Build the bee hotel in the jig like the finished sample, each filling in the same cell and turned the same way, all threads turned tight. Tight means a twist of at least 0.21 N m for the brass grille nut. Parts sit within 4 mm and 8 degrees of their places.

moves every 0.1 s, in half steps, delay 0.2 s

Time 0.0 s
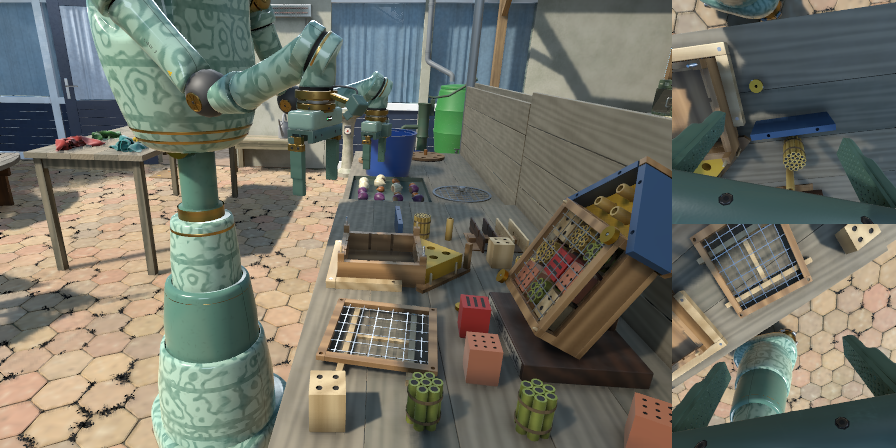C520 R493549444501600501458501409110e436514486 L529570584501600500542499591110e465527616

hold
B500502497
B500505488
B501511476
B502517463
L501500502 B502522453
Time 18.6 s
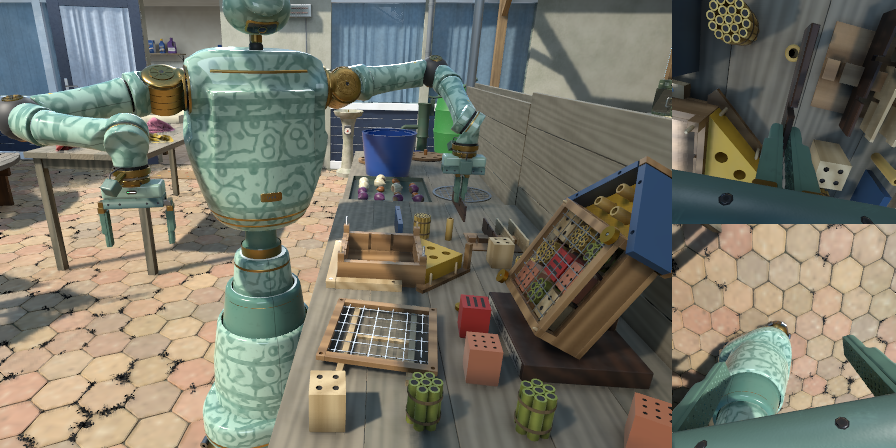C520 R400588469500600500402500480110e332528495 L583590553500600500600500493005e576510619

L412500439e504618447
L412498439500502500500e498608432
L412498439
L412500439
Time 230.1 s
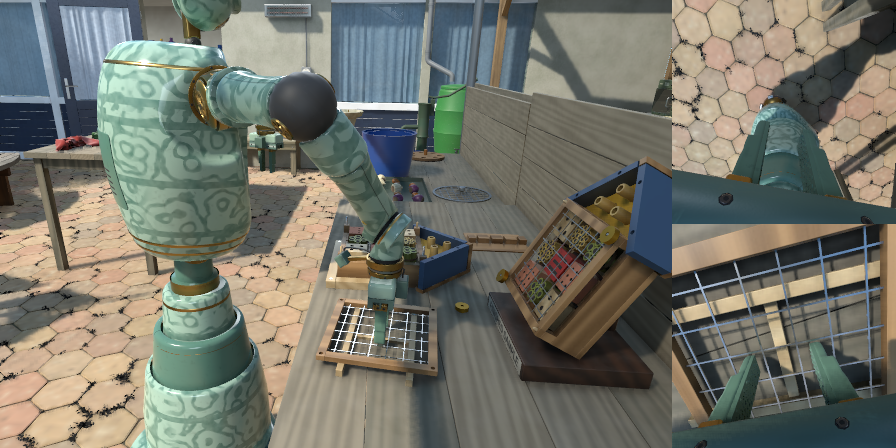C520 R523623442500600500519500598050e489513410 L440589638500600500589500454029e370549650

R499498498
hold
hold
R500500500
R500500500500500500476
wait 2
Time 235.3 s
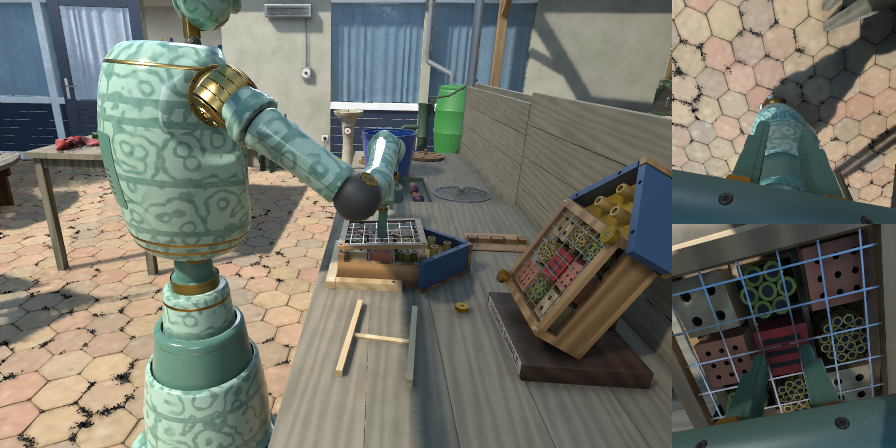C520 R530603525500600501508499600031e510558455 L440589638500600500589500454029e370549650

R499512498497500499500e493512504
R499512498
hold
R499498498500500500500
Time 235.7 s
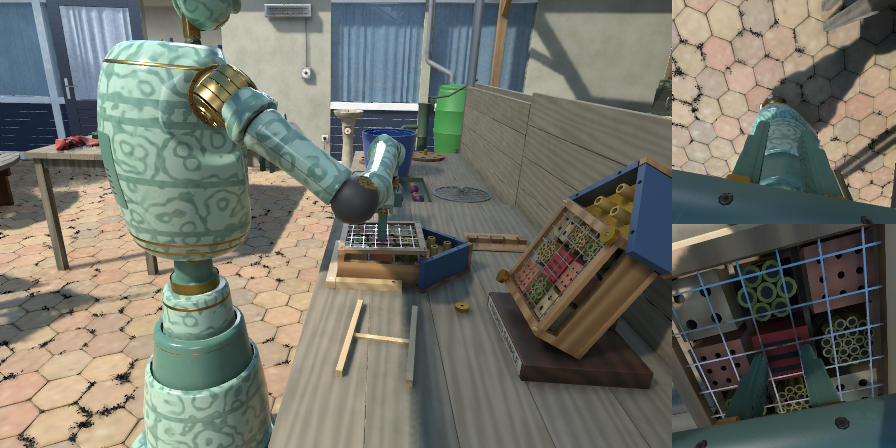C520 R530606525499600501508499600032e509560455 L440589638500600500589500454029e370549650

hold
hold
hold
hold
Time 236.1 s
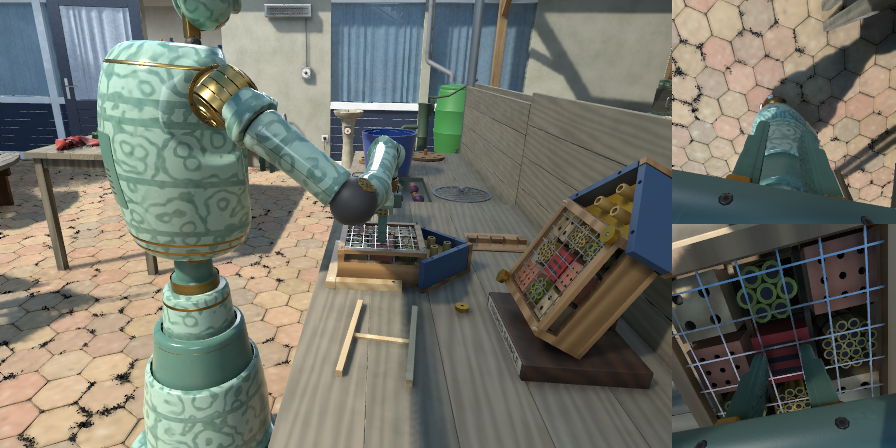C520 R530606525499600501508499600031e509560455 L440589638500600500589500454029e370549650

hold
R499500498500500500512
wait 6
R500498500
R500494500
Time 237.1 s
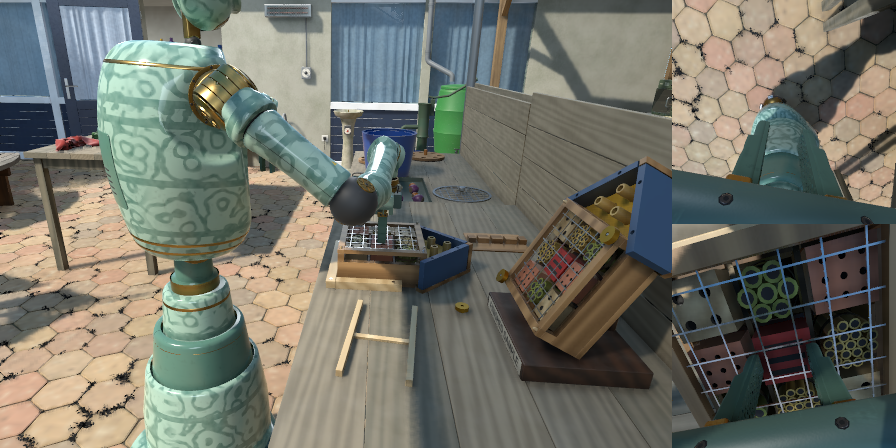C520 R530606524499600501508499600043e508560455 L440589638500600500589500454029e370549650

R500478500
R502460496499498498500
R516452477499490498500
R532456455500482500500
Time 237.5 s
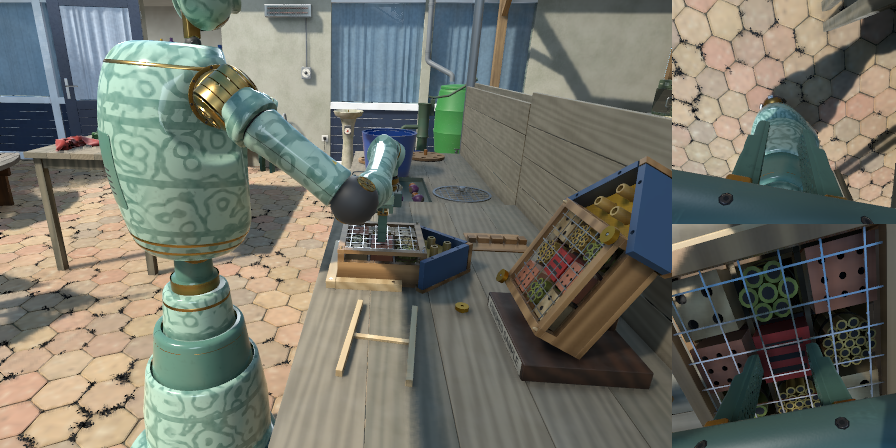C520 R530603524500600501508499600043e510557455 L440589638500600500589500454029e370549650

R549474432501474502500
R559492418500468500509
R561500414498464501500e480494456
R560498413498464501500e482496462
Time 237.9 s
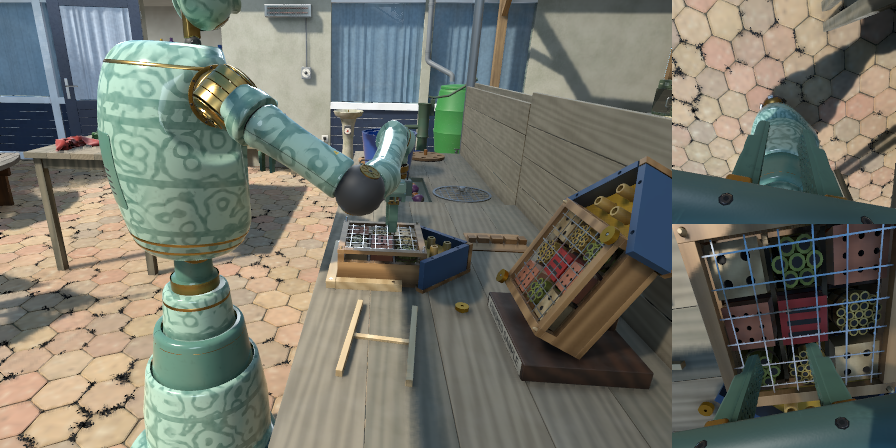C520 R538595513500600501493499600046e510552445 L440589638500600500589500454029e370549650

R560498413500464500500
R563500413499464498500
R563500413499464498500
R561500414499464498500
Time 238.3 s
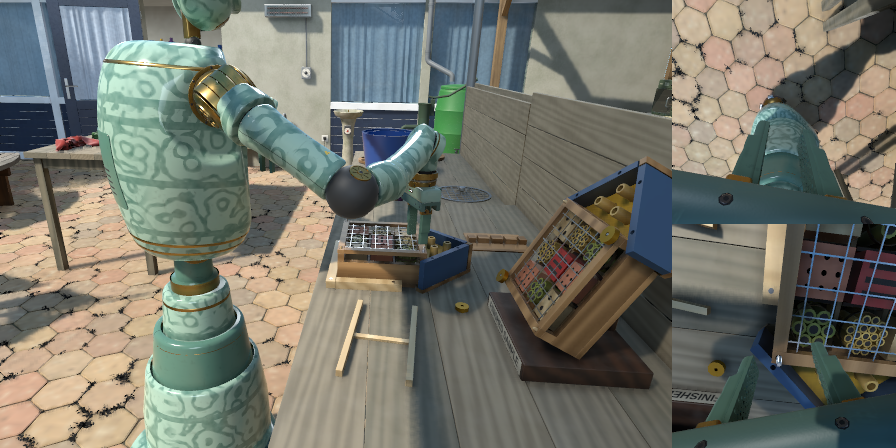C520 R552596495499600501467499594052e506550438 L440589638500600500589500454029e370549650

R558498417499466498500
R553498424500470500500
R542500441500476500500
R528500460499482498500
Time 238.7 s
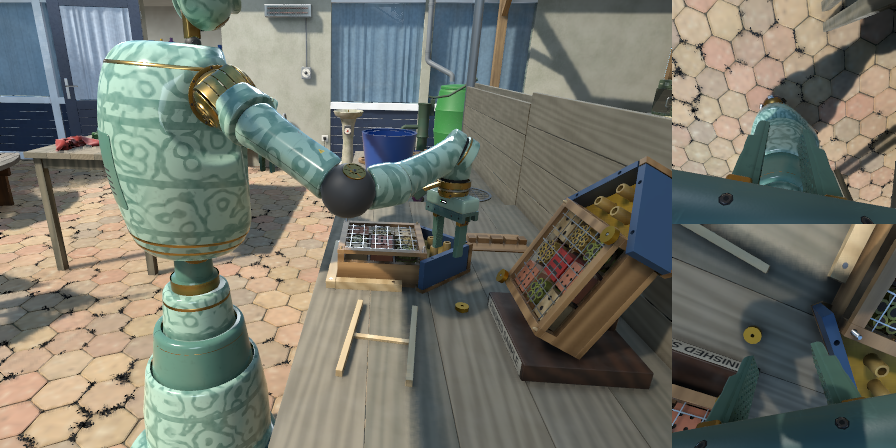C520 R565596477500600500444500583052e506549435 L440589638500600500589500454029e370549650

R514498481
hold
hold
hold
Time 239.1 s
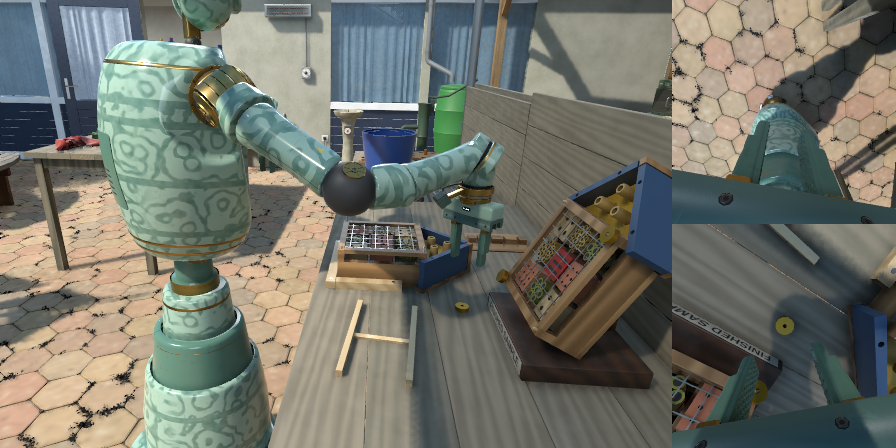C520 R570596469500600500436500577052e506548436 L440589638500600500589500454029e370549650

hold
hold
R499500503
hold
hold
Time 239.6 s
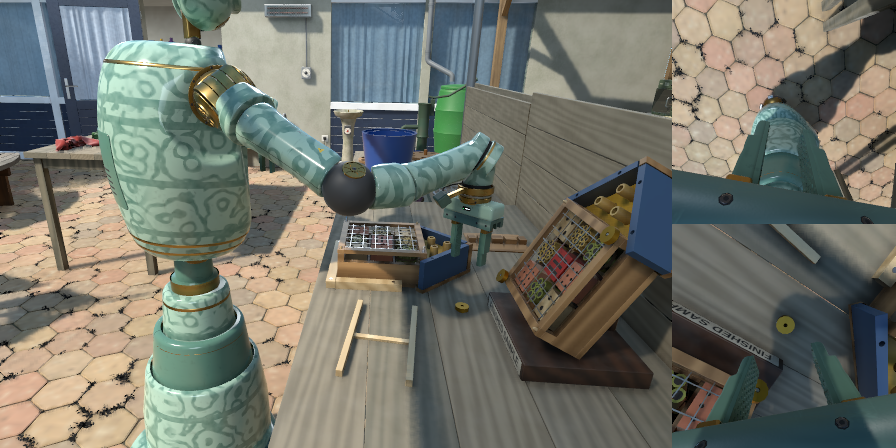C520 R570596470500600500436500577052e506548436 L440589638500600500589500454029e370549650

hold
R497498499502504496500e492506496
R494498499506512491500
R492498498510520486500
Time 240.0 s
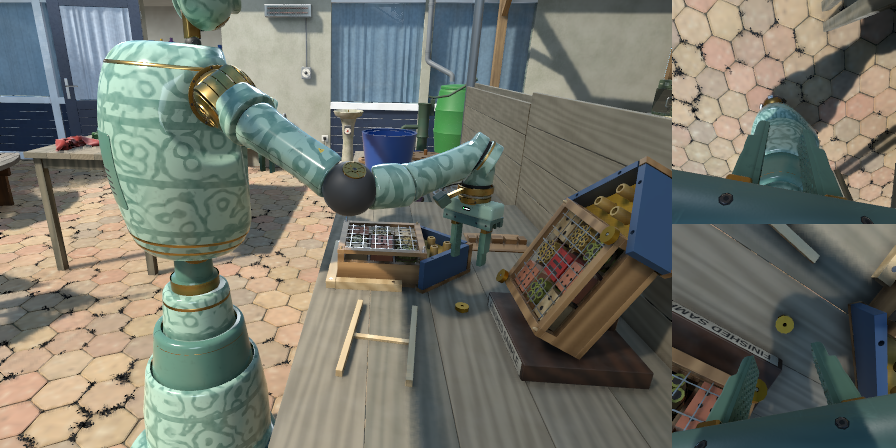C520 R570596470501600501437500577052e505549435 L440589638500600500589500454029e370549650

R492498498511524483500
R493498497512524482500
R493498497511524483500
R493496497507520486500
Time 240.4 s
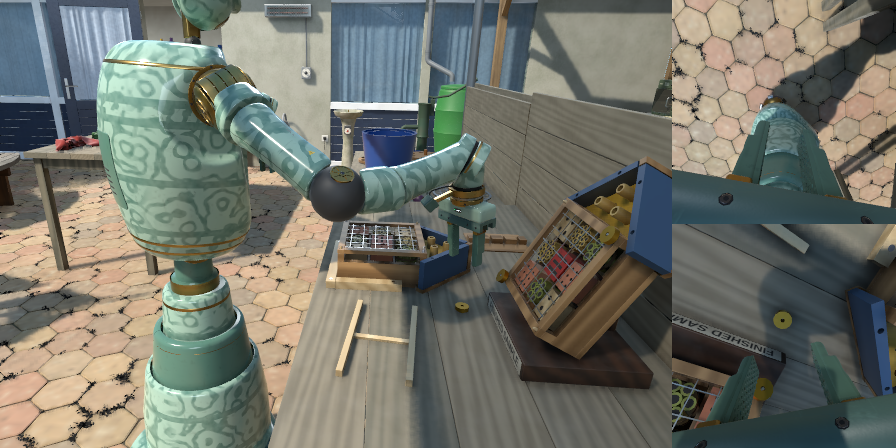C520 R568595470513599507450500587052e499549428 L440589638500600500589500454029e370549650

R494496499505512489500
R497498499503506493500
hold
hold
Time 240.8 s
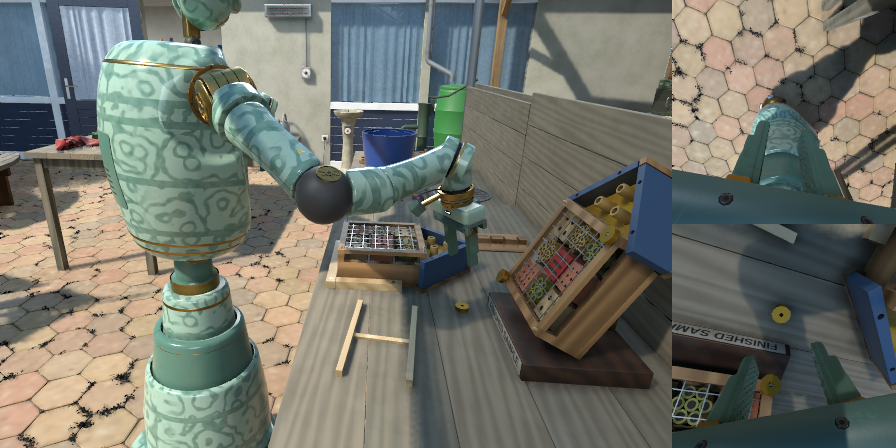C520 R567595469522597510460500592052e495548423 L440589638500600500589500454029e370549650

R506516501
R509534503
R512554504501502502500
R512564504
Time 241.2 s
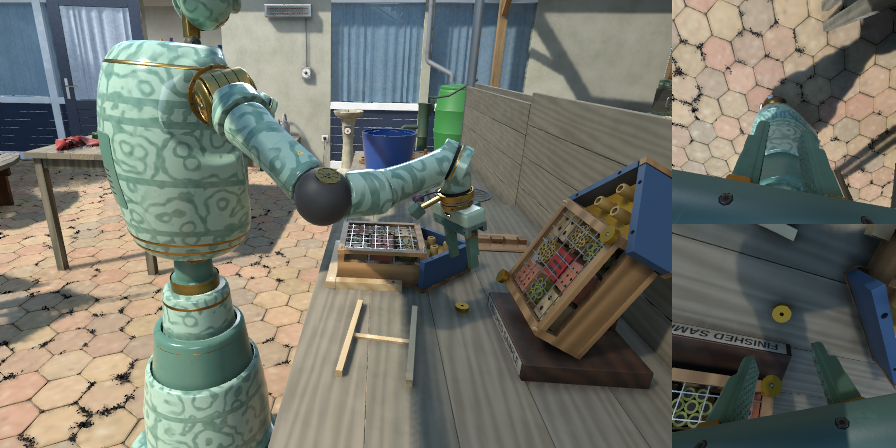C520 R569598470522597510460500592052e495550425 L440589638500600500589500454029e370549650

R507572503
R501572502
R500568500e488536522
R499560498e489532519
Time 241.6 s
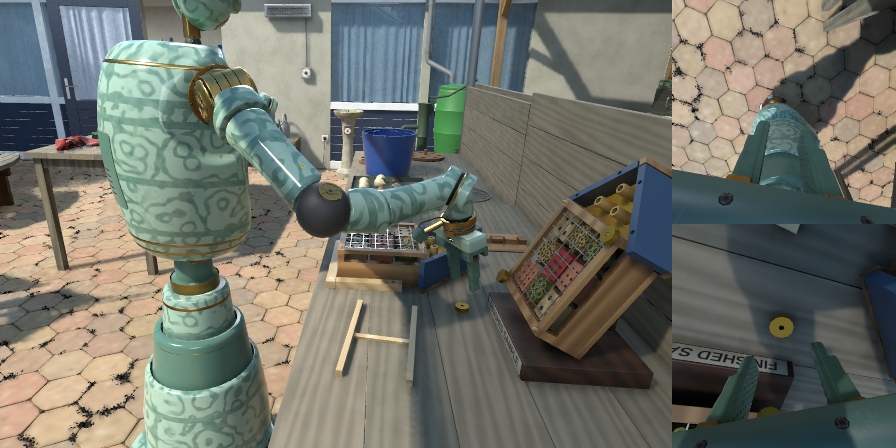C520 R570613470522597510461499592052e495557430 L440589638500600500589500454029e370549650

R499546498
R499532498
R498516501
hold
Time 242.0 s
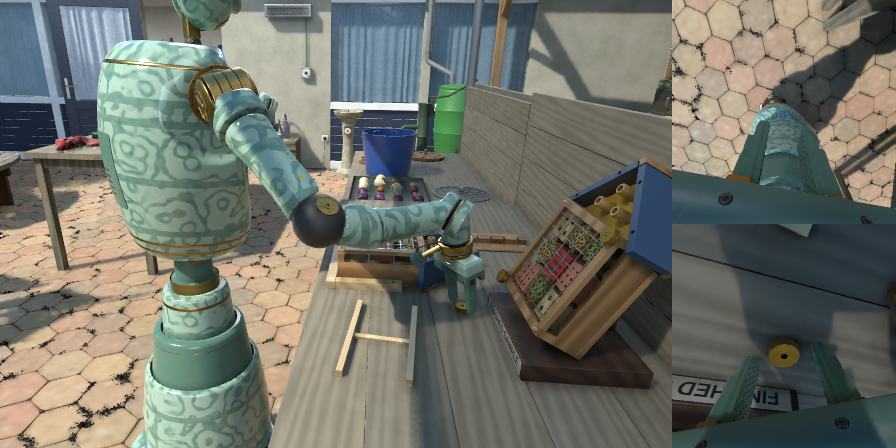C520 R570625470522597510461499592052e493563433 L440589638500600500589500454029e370549650

hold
R500498500500500500460
R502496499500500500460
R500482500500500500462
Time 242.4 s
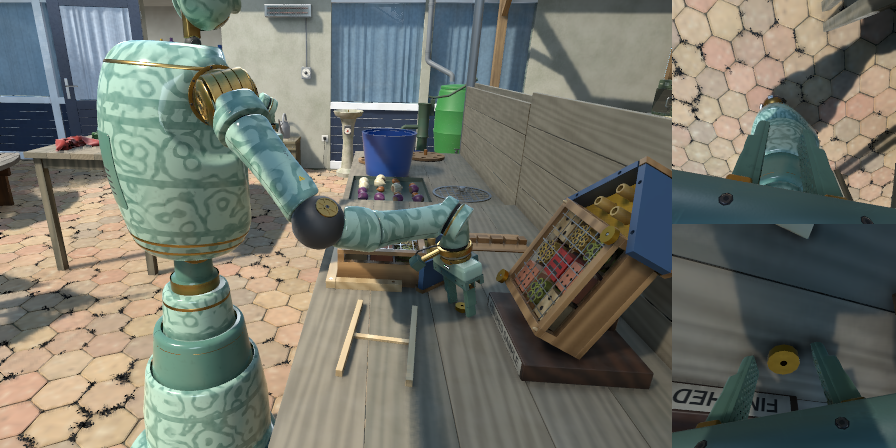C520 R570625470522597510461500592038e493563434 L440589638500600500589500454029e370549650

R499464498
R499444498
R498426501
R499410503
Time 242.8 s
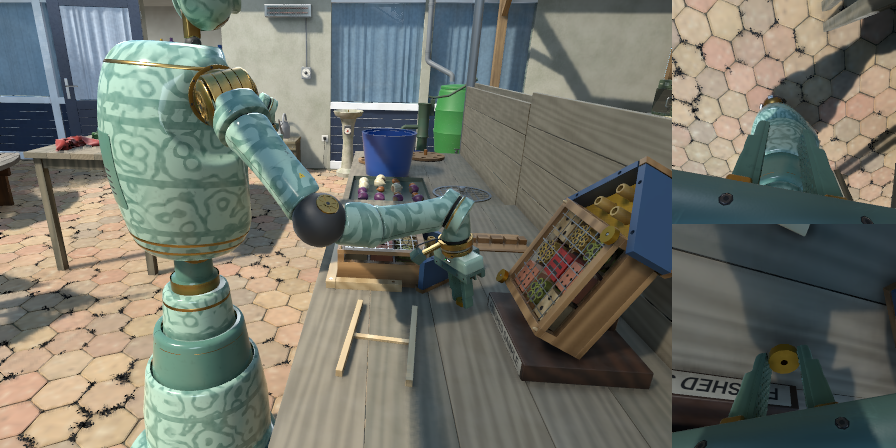C520 R570616470522597510461500592027e494560431 L440589638500600500589500454029e370549650

R497402507500502500500
R483414528500506500500
R468436553500512500500e512484499
R456466572500516500500e512504514
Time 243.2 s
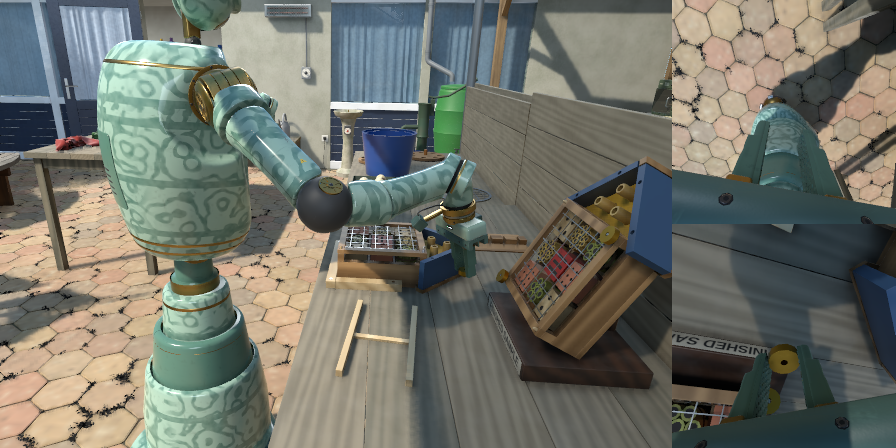C520 R569599473523597509463500593027e496551427 L440589638500600500589500454029e370549650

R449492582501518502500e512516526
R449502582501520502500e514522532
R452504577500518500500
R462504559500514500500
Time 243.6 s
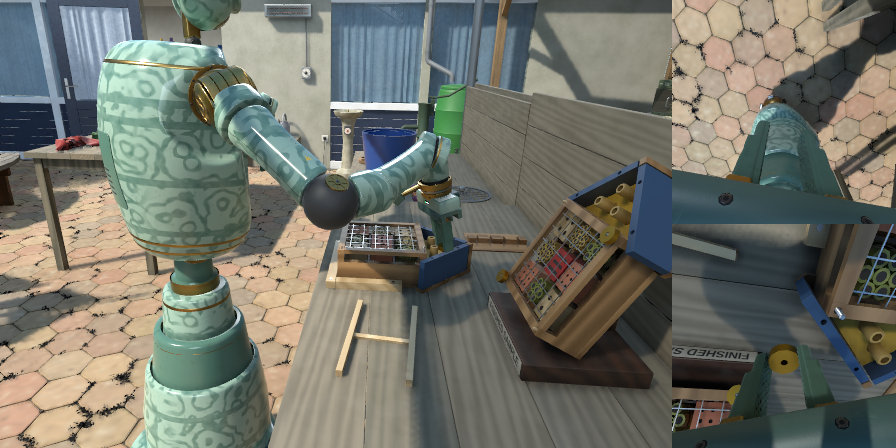C520 R558595489523597506475500597027e499554431 L440589638500600500589500454029e370549650

R474502541500508500500
R487500520
hold
hold
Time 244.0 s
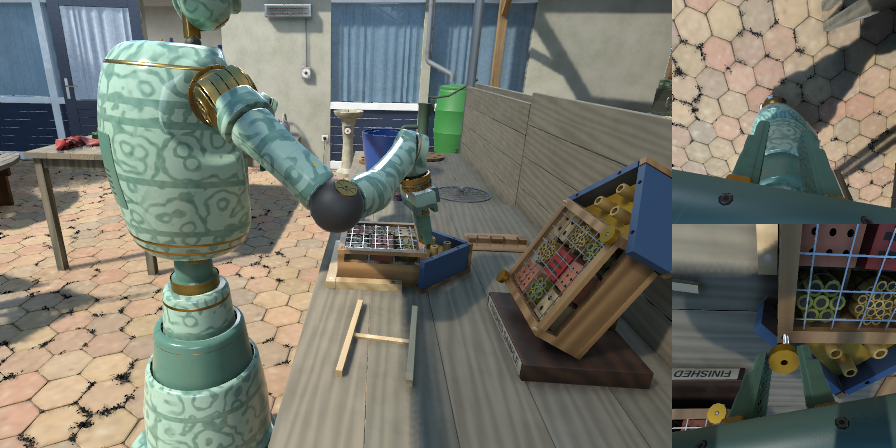C520 R552596498524597504482500598027e501556436 L440589638500600500589500454029e370549650

hold
R499498498500502500500
R499500498
R500502500497500499500
R502506499496498501500
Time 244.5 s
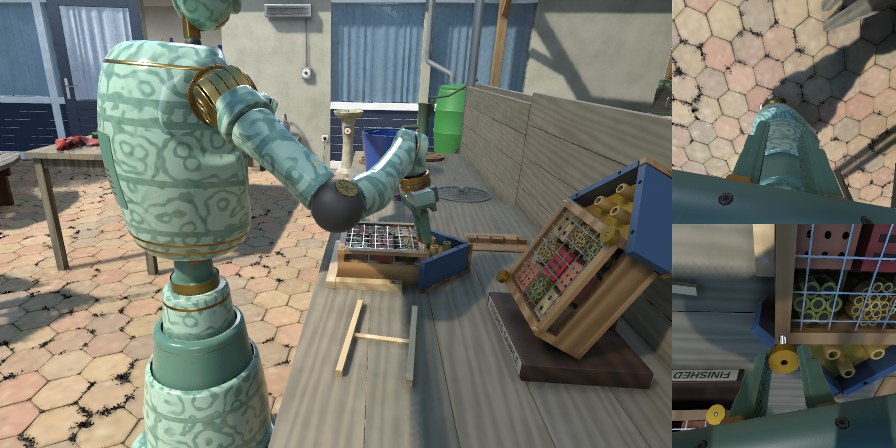C520 R552596498524597504483500598027e501556436 L440589638500600500589500454029e370549650

R502508499497498499500
R500512500
R497512499
R497510499
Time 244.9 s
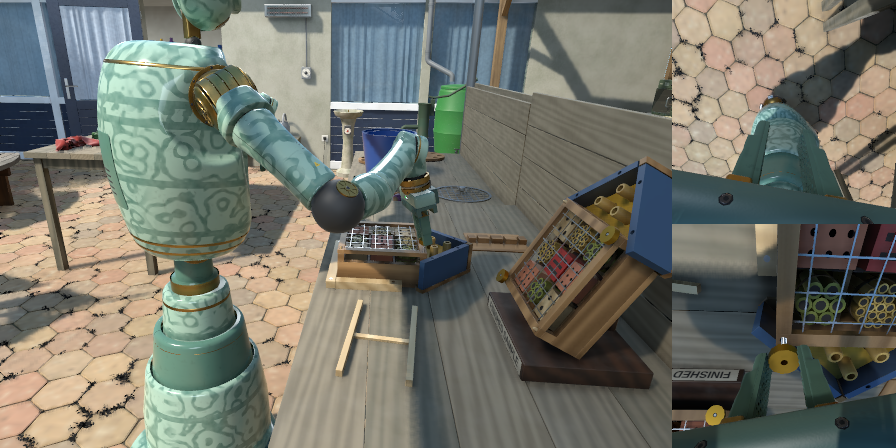C520 R553598498524597502482502598027e501557437 L440589638500600500589500454029e370549650

R499510498
R500512500
R500512500
hold
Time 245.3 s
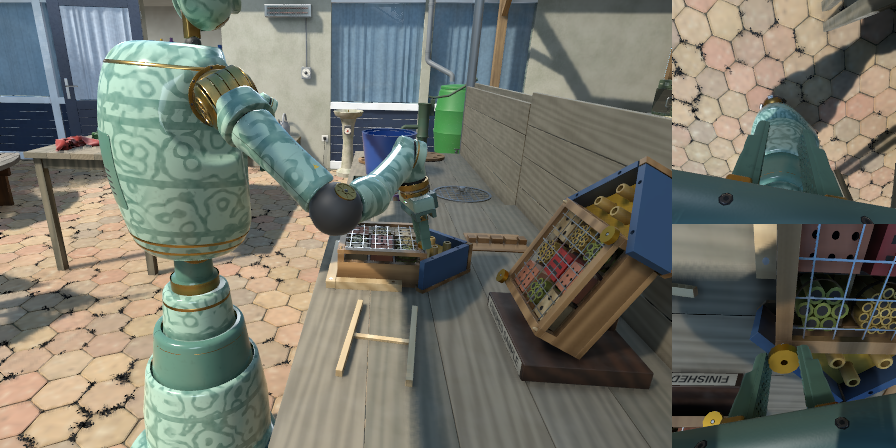C520 R553600498524597502482502598027e500558437 L440589638500600500589500454029e370549650

R500498500
R499498498
hold
hold
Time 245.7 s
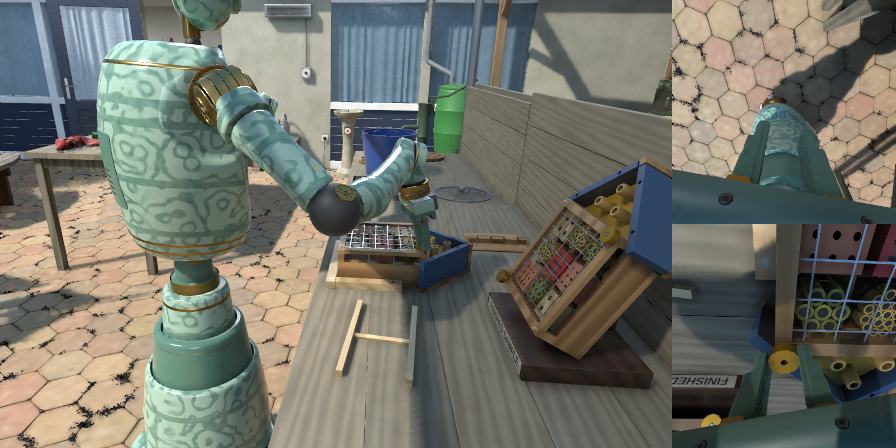C520 R553600498524597502482502598027e500558437 L440589638500600500589500454029e370549650

hold
hold
R499500498500500500513
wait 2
R500498500
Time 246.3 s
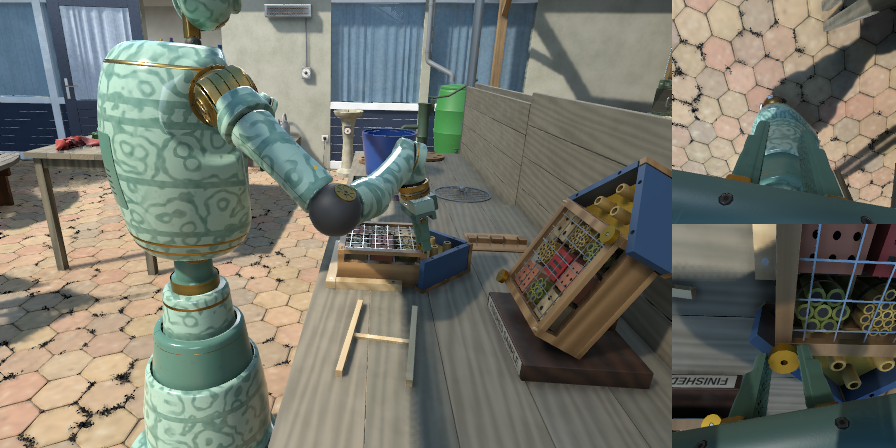C520 R553601498524597503482502598040e500558437 L440589638500600500589500454029e370549650

R500498500498500501500
R500500500498500508500
R500502500498500516500
R500502500498500523500
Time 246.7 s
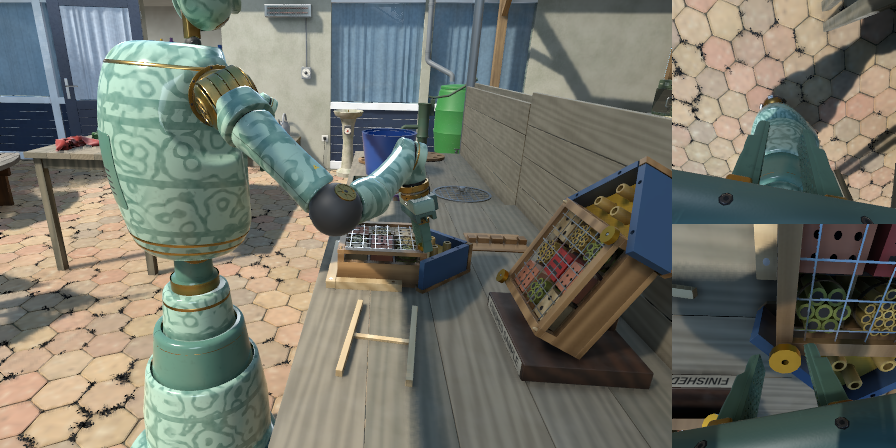C520 R553601498521598502482502598040e501558437 L440589638500600500589500454029e370549650

R498502501497500528500
R498502501498500526500
R500500500499500517500
hold
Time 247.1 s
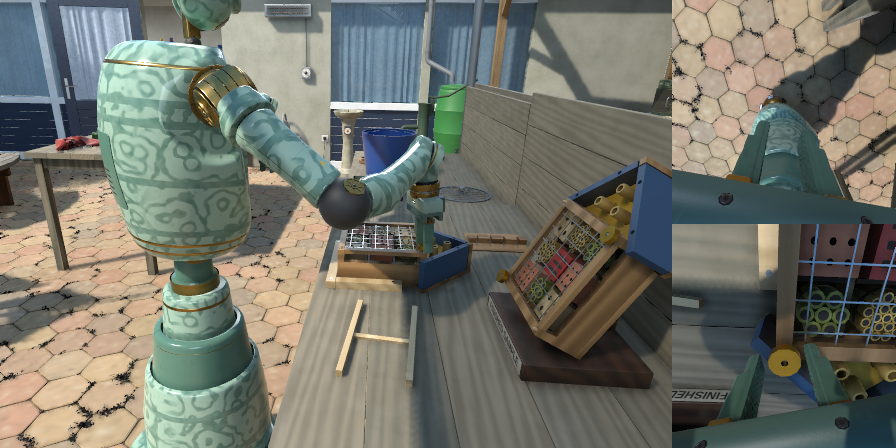C520 R553601498503600500481501598040e505556442 L440589638500600500589500454029e370549650

hold
hold
R498500501500500500483
hold
hold
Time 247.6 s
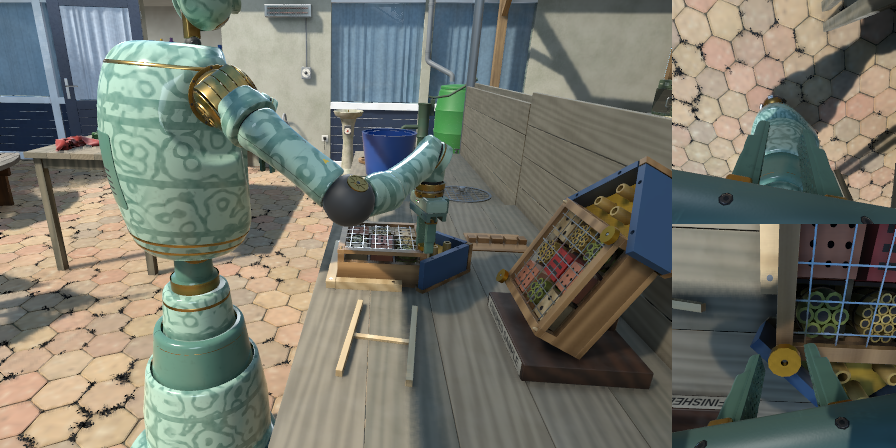C520 R553601498500600500481500598040e506556443 L440589638500600500589500454029e370549650

hold
R499498498500510500500
R499500498500548500493
R500500500500586500504
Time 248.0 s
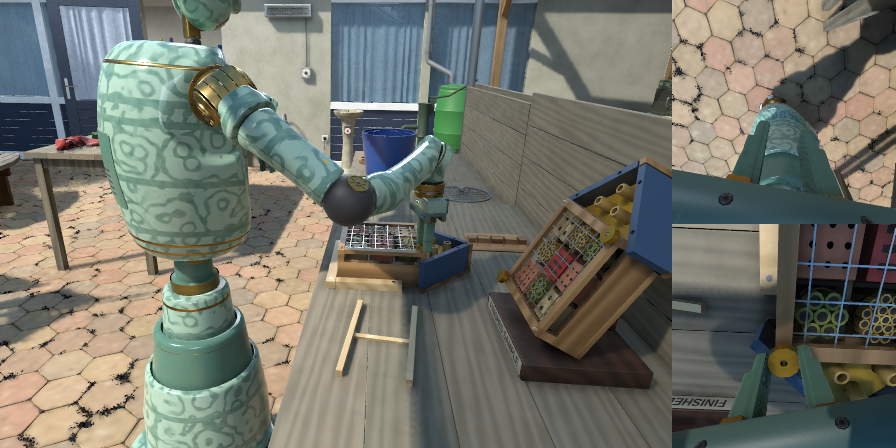C520 R553601498500600500484500599027e506556443 L440589638500600500589500454029e370549650

R500500500499604498500e503492498
R500500500499606498500
R499500498499606498500
R499500498499606498500
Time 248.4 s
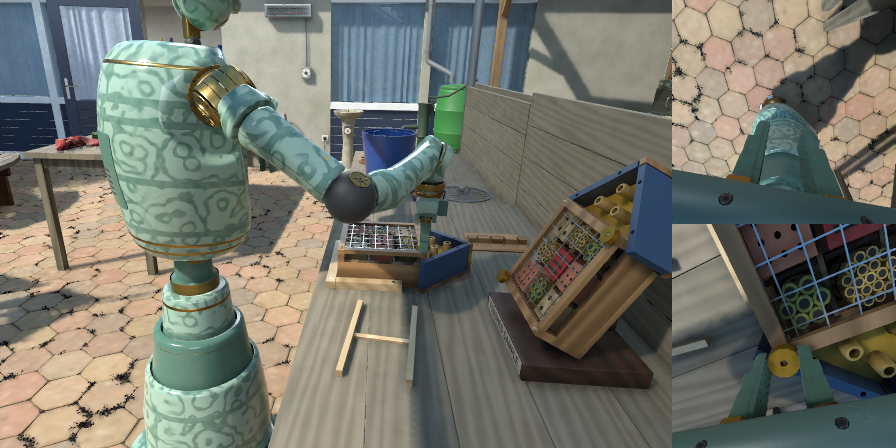C520 R553601498500600500551500586027e507554442 L440589638500600500589500454029e370549650

R499500498499606498500
R500500500501608497500e502494496
R500500500501606497500
R500500500501606497500
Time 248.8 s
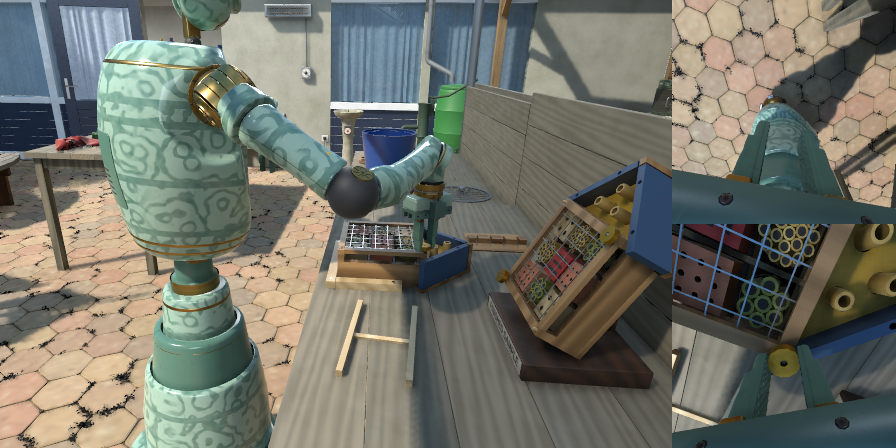C520 R553601498500600500594500533027e508551441 L440589638500600500589500454029e370549650

R500500500502606499500
R500500500502606499500
R500500500499608498500
R500498500499608498500e502496499
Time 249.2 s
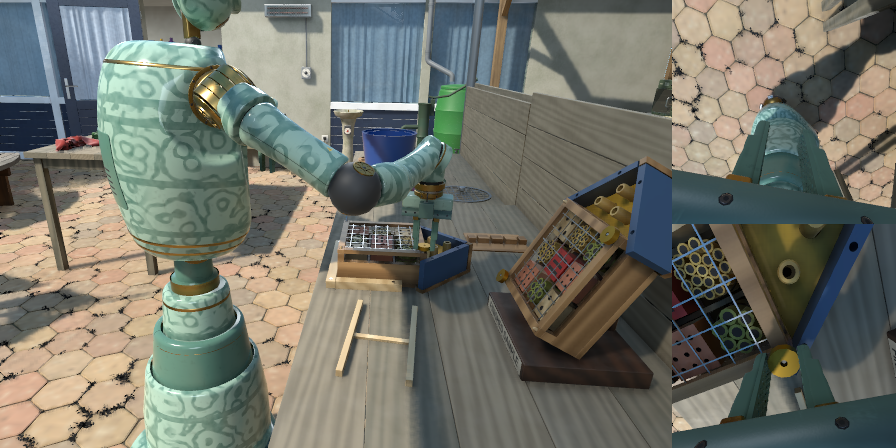C520 R553601498500600500590500456027e509549440 L440589638500600500589500454029e370549650

R500500500501606497500
R500500500501606497500
R499498498499606498500
R499498498499606498500
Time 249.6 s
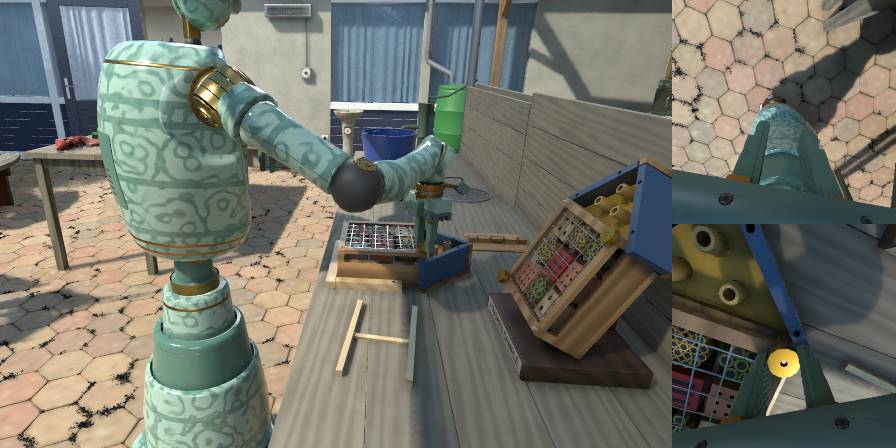C520 R553601498500600500522500403027e509547440 L440589638500600500589500454029e370549650

R499498498499606498500
R500500500499606498500
R500500500499608498500
R499500498499598498511
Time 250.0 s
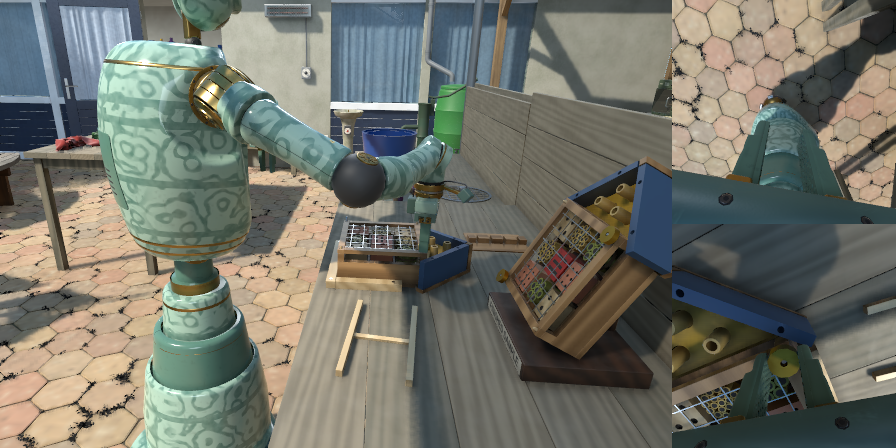C520 R553601498500600500455500411027e510545439 L440589638500600500589500454029e370549650

R499500498499558498500
R500498500
R500498500500502500500
R500498500500490500500e497508502
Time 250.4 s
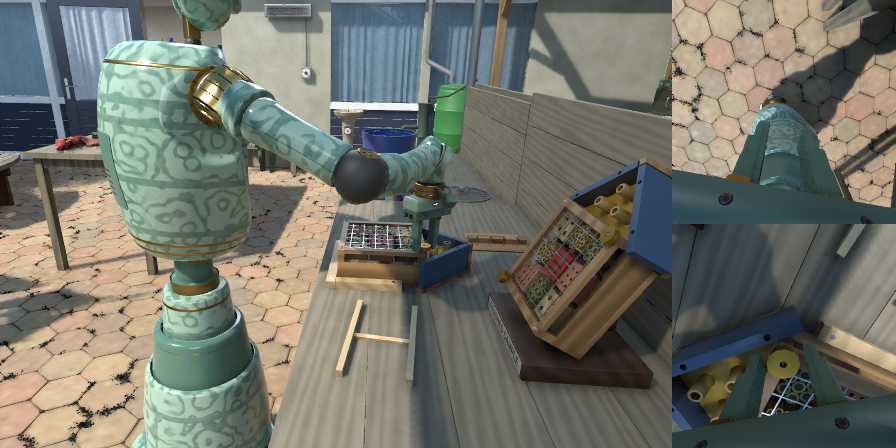C520 R553602498500600500415500448038e510544439 L440589638500600500589500454029e370549650

R500500500500452500500
R499500498500414500500
R499500498500398500500
R500498500499394503500
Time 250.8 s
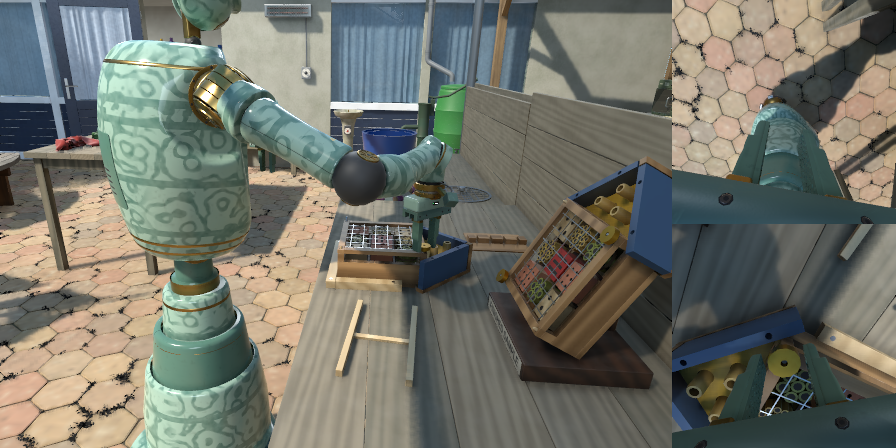C520 R553602498500600500429500430038e510545439 L440589638500600500589500454029e370549650

R500498500499394503500
R500500500500394500500
R498500501500394500500
R500498500500394500500e496514505
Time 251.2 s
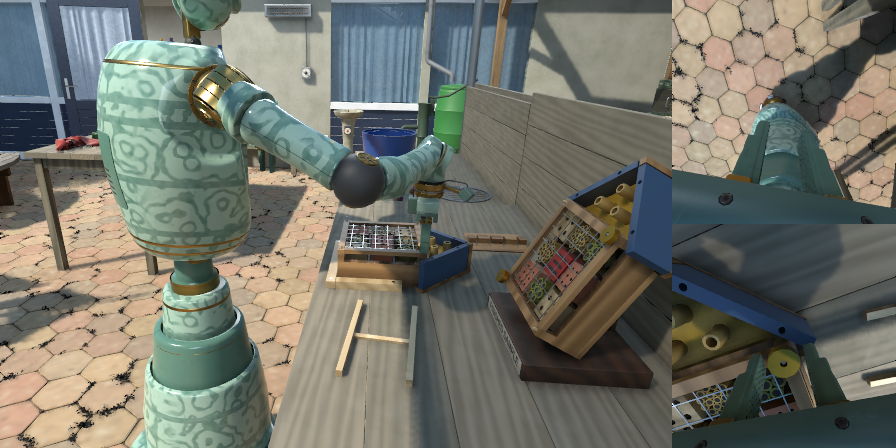C520 R553601498500600500500500400038e509546440 L440589638500600500589500454029e370549650

R500500500498394501500
R499500498498396501500
R500498500501396502500
R500500500501394502500
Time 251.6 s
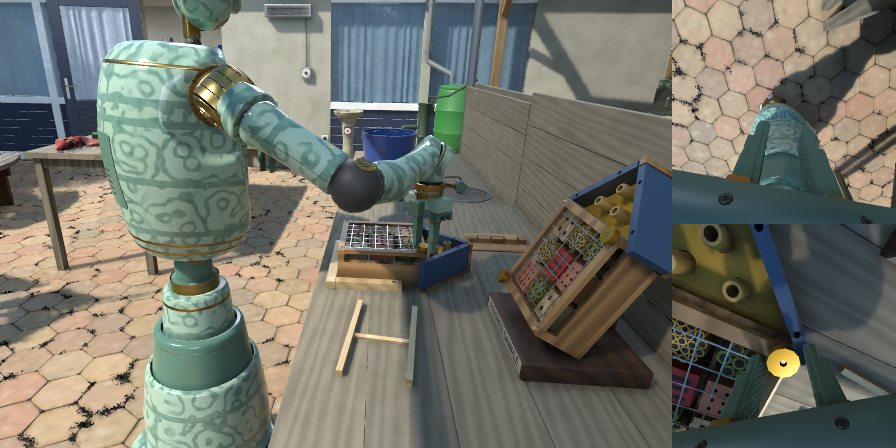C520 R553602498500600499571500429038e509549440 L440589638500600500589500454029e370549650

R499500498500394500500e496514505
R500498500500394500500
R498500501498394501500
R498500501498394501500
